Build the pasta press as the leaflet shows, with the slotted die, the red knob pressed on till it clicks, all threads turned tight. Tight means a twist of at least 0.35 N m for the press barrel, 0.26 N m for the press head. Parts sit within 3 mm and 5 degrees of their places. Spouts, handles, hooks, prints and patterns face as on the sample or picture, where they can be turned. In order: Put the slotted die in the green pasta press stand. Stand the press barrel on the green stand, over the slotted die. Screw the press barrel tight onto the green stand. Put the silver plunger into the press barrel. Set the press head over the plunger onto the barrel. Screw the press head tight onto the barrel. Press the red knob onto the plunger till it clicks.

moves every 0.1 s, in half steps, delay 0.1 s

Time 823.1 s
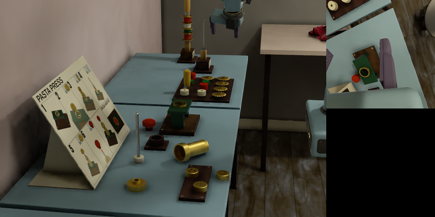C520 R559606721511586550593510464072e622520682

hold
R500504493498496499500
R497510482494488499500
R494520464489474498500
R492530445483462497489
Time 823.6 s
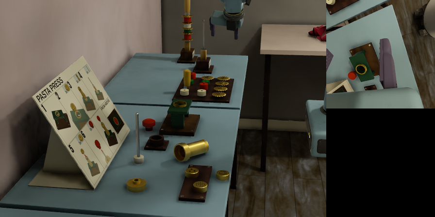C520 R558607718508587548595508470072e623520682

R490540430480450497500
R487546419478442498500
R486548413478440501500
R484550412482438503500
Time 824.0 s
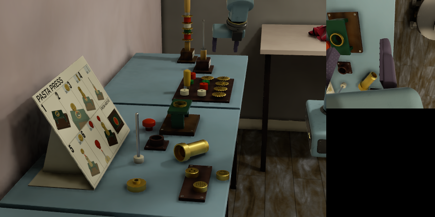C520 R556616702494593536600504507061e624520681

R482550411485436505500
R482550411486438508500
R480550412486438510500
R479552409490436513500
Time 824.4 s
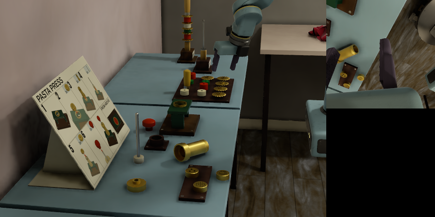C520 R552627683477596518585511551061e622520679

R479550409493438515500
R478552406494438517500
R483544418497446517500
R488532436498460515500
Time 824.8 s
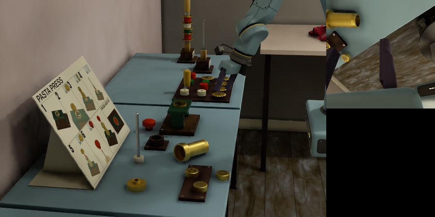C520 R547638663462593499552522583061e613523676

R491526447499468513500
R489522453499470513500
R487528445500466514500e480524433
R483534428503458521500e475534419
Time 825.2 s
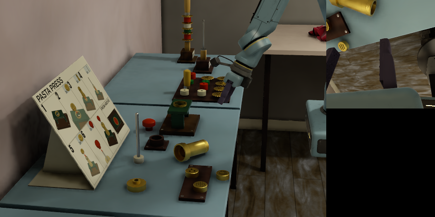C520 R544644651455588488526526593061e608527662

R480540415505450529500e474546399
R482542404507446535500
R483544402508448536500
R482544401509448539500
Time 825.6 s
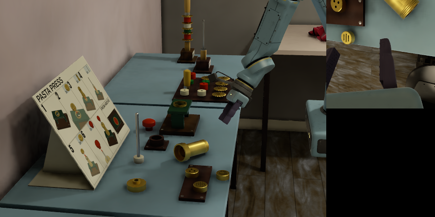C520 R541653632444578473485523596061e603536642

R483544402509450539500
R487540412509456539500
R490534425508464533500
R495526447506476525500
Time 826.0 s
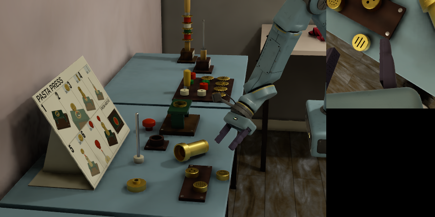C520 R537662612437564457448506585061e600553620

R497516470503486514500
R499506487501494506500
hold
hold
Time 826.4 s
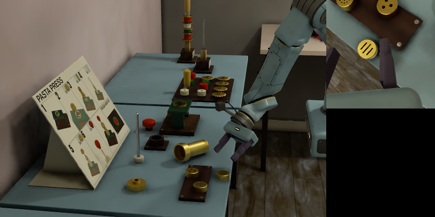C520 R536665607435559452441499580061e600561613

R502508497498500499487
R501516494
R500526488
R501536484
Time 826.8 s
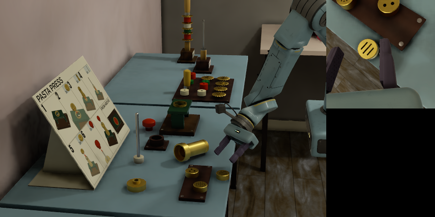C520 R536667606435559452441500580049e599562612

R501540484
R500536486
R499530490
R500524493
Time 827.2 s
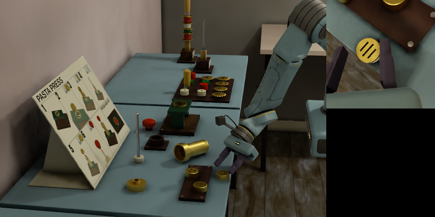C520 R536675602435559452441500580048e597570607

R499514494
R499508497
hold
hold
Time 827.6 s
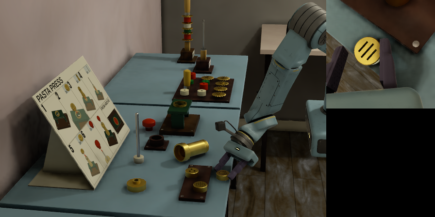C520 R536678601435559452441500580048e597573606

R500500500500500500460
R500500500500500500460
R500500500500500500460
R500500500500500500462
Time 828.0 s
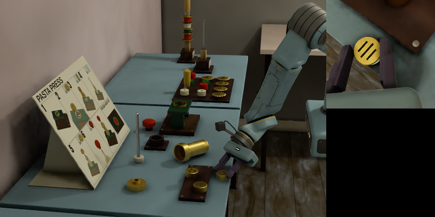C520 R536678601435559452441500580036e596574606

hold
hold
R500498500
R500494500
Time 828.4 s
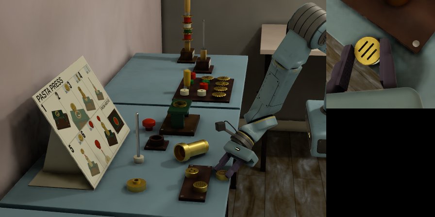C520 R536678601435559452441500580036e596574606

R500488500
R500478504
R499466506
R498454511
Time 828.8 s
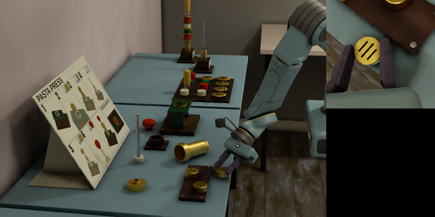C520 R536675602435559452441500580036e597571607

R497452512
R496462510
R497474505
R501488503
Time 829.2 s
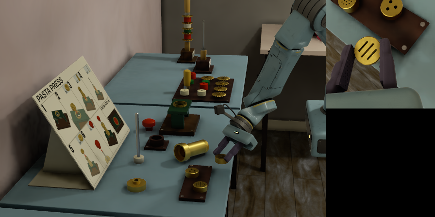C520 R536666604435559452441500580036e600563611

hold
R500500500
hold
R499498502
R497494512500506500500
R493486526500514500500
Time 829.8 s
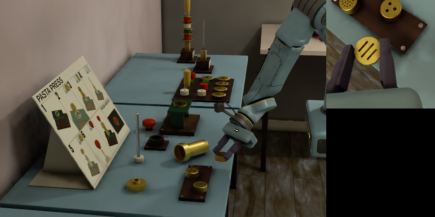C520 R535665605435559452441500581036e600561612

R489478547498524499500
R484474570498534499500
R481474587500542500500
R479476598500548500500e504482512
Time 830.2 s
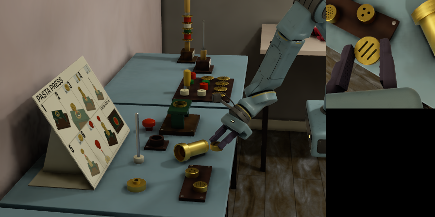C520 R533661617427560467459501591036e601558614

R479478598500548500500e501486513
R476480598500548500500e499492509
R478480599500550500500e499498506
R478482599500548500500e495500504
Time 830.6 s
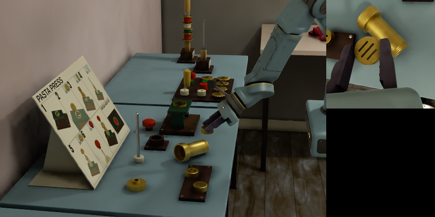C520 R528656638420560495494500600036e602555616

R478484599500548500500e492506502
R476484598500548500500e488510500
R477484597501548503500e485514498
R478486595502548501500
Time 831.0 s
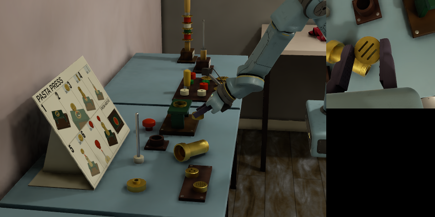C520 R523653660424560524530500595036e600556617

R479486593500548500500
R479488593500548500500
R479490586500544500500
R480492573500538500500
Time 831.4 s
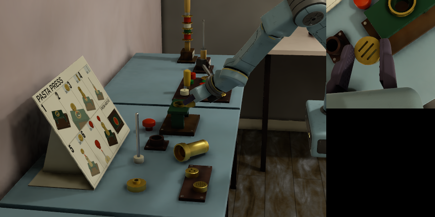C520 R519650681437560549562500579036e595561616

R486494553502528501500
R492498532502516501500
R496498514
R500498504500502500500
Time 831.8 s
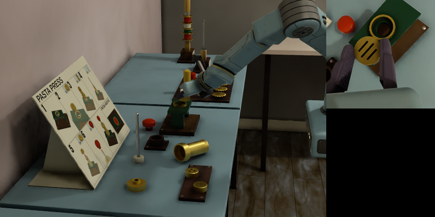C520 R517650691447559560575500566036e590569615

hold
hold
R496502507
R493504515
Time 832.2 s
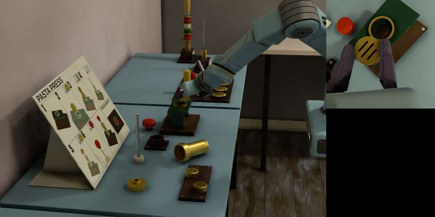C520 R517650691447560561575499566036e589569615

R489506529
R486510538
R486514538
R489514533
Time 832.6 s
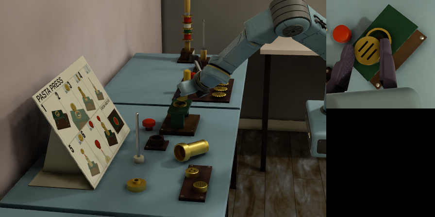C520 R514652698447560561575499566036e584569620

R494516520
R496518510
R499516502
R500514500
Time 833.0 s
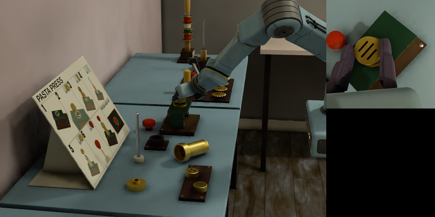C520 R513656702447560560575500566036e579570624

R500512500
R500510500
R500508500
hold
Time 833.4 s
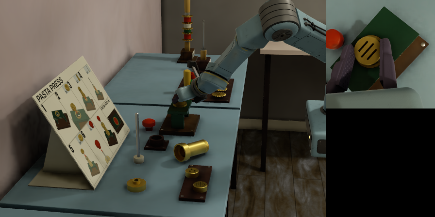C520 R513658702447560560575500566036e578573624

hold
hold
R500502500500500500514
hold
hold
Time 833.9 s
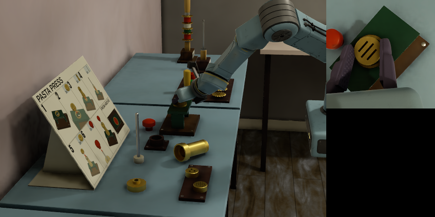C520 R513659702447560560575500566039e578573624

hold
R500500500
R502498501
R503492502
R506482501497500501500
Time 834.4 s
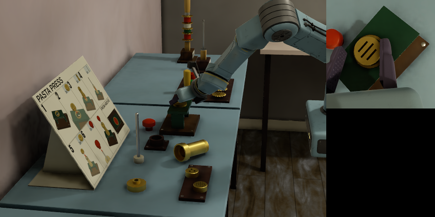C520 R513659702447560560575500566050e578573624

R508476491488504504500
R511476474476510508500
R514486452461516513500e527426540
R517500431446522518500e525420558
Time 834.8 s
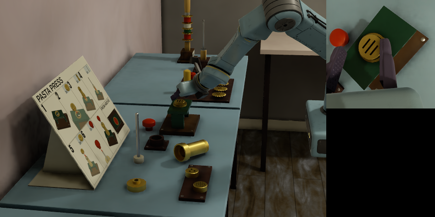C520 R514654699447563557577508563050e581565627

R519512420439526518516e522428566
R520518416437530515500e515440571
R519518413437532510500
R518520410436532507500
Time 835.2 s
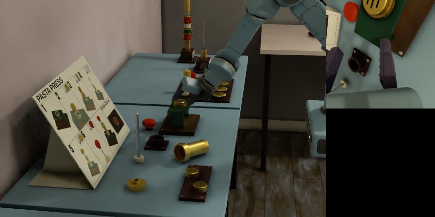C520 R518656683447576537584541536061e586550640

R518520410436534505500
R518518415439536500500
R517518412439536495500
R518518410439536492500
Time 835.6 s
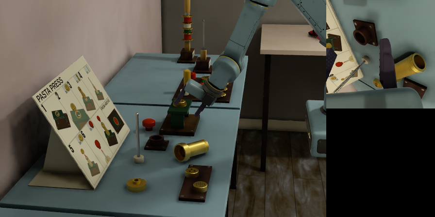C520 R522659663450586512585551491066e586543655

R516516414439538488500
R516516414440538483500
R513518419446536480500
R510518428450534478500
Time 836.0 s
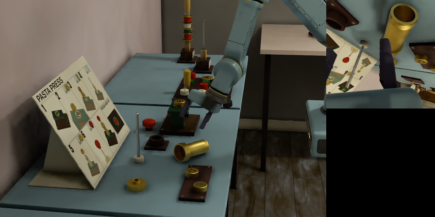C520 R526662644456589486579531448066e580544671

R509516444460526482500e458540568
R504510467474518489500e469534554
R502508482485510493500e481522531
R501504491e491510511
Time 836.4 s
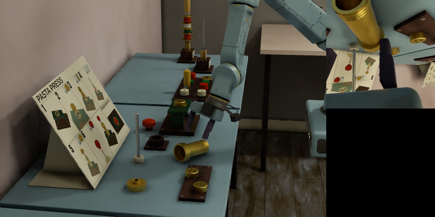C520 R527665632462587468568503427066e573551684

hold
hold
hold
hold
R497510501500500500487
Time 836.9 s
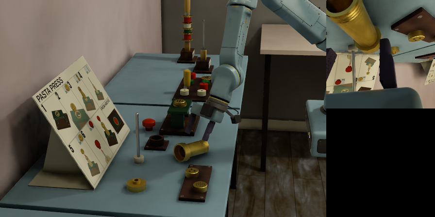C520 R527665630463586466567500426066e571552685

R494522501
R491538504
R491546504
R489542503
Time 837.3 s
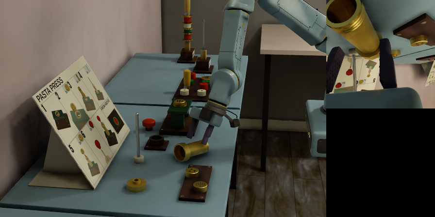C520 R526670631463587466567500426053e568557686

R493534500
R494522501
R496512502
hold
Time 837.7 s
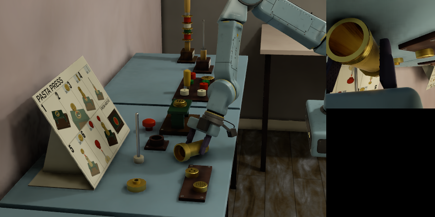C520 R524677631463586466567500426053e563564688

hold
R500500500498500499460
R500500500498500499460
R500500500500500500460
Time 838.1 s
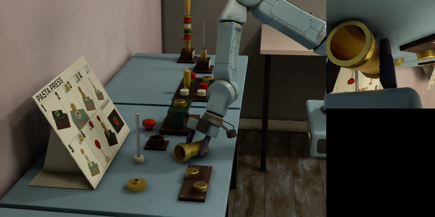C520 R524678631463586466567499426051e563565689

R501500498500500500460
hold
R500500500500500500500
R500498500
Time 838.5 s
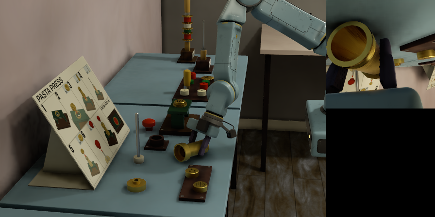C520 R524678632463586466567499426041e563565689

R500496500
R500488500
R499474502
R499460506
R500448512
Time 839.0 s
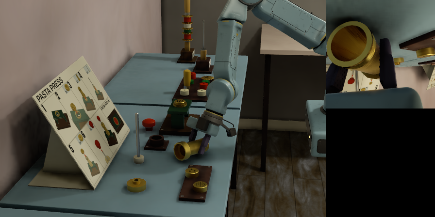C520 R524676632464587466567499426041e564563688

R499448513
R498458511
R499474506
R500486504
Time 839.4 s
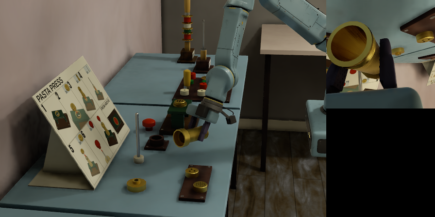C520 R524666634464587466567499426041e571553687

hold
hold
hold
R501492498494512501500
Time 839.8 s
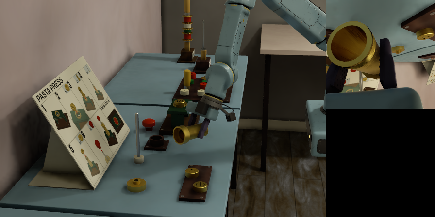C520 R524665635464587466567499426041e572552686

R505486496489526498500
R508478495478548493500e499508544
R506472494466568490500
R502470501458580488500
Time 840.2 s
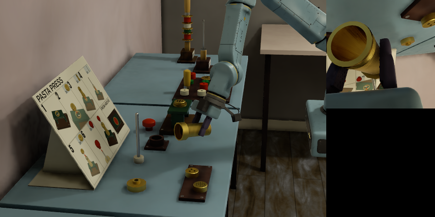C520 R525662633457584466544486411041e572553691

R496470500454582487500
R488466504446586488500e490538569
R480464513444584488500e493542571
R472460522440582486500e498540572
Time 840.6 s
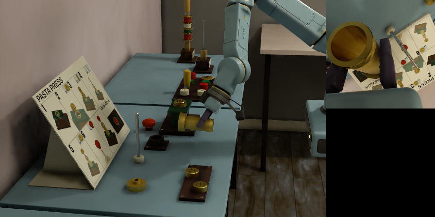C520 R523655634444576468482451415041e570559706

R469458528439578488500e501538569
R465456542434578489500e508540574
R465456552433574491500e514544580
R467456564431572490500e521550586
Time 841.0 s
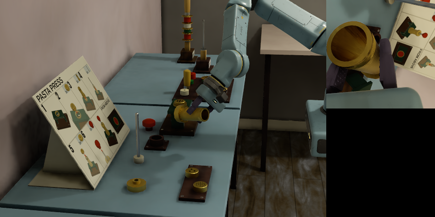C520 R516646642432567470440426471041e571568722

R469458573428570490500e527556592
R472462582424566490500e536568598
R476466591422564493500e543578600
R482472600419562494500e554592602
